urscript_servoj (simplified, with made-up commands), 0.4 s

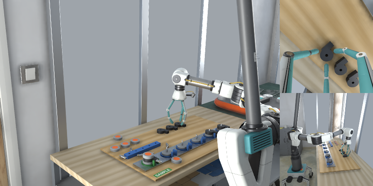R joints 107 39 -86 73 91 -98 -80, 751 -311 38, 0 0 -100, -40 92 0, 55, tips 0 -34 199, 29 17 199, -29 17 199. Torso joints 193. Base. Camera -555 967 742, 77 -58 -28, -60 -80 1
servoj([1.8709, 0.6882, -1.4925, 1.2739, 1.5922, -1.7160, -1.3938])
rq_move(175)
set_thumb([0.000, -0.034, 0.199])
set_index([0.029, 0.017, 0.199])
set_middle([-0.029, 0.017, 0.199])
set_torso([0.193])
set_base([0.000, 0.000, 0.0000])

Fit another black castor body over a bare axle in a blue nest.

servoj([1.8532, 0.6934, -1.4931, 1.2839, 1.5820, -1.6990, -1.3864])
rq_move(195)
set_thumb([0.000, -0.027, 0.199])
set_index([0.022, 0.013, 0.199])
set_middle([-0.024, 0.014, 0.199])
set_base([0.000, 0.000, -0.0001])
